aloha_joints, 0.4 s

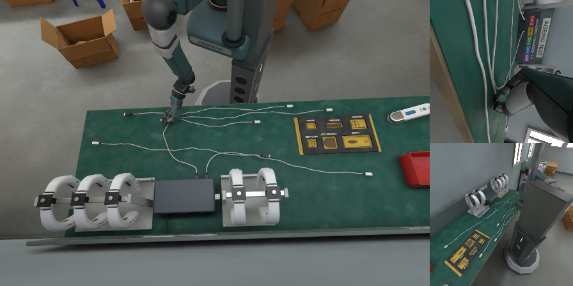R joints -80 71 121 -69 -60, 159 462 10, 59 41 -69, -56 83 0, 4, tips 15 33 124, 16 59 126, 7 44 68. Torso joints 716. Base. Camera -287 776 989, 17 -29 -94, -91 -42 -3
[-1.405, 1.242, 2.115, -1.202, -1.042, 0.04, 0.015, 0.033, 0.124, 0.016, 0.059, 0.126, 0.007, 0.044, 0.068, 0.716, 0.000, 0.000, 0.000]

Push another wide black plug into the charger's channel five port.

[-1.431, 1.117, 2.192, -1.151, -1.041, 0.00, 0.016, 0.042, 0.122, 0.018, 0.048, 0.123, 0.007, 0.044, 0.064, 0.716, 0.000, 0.000, 0.000]
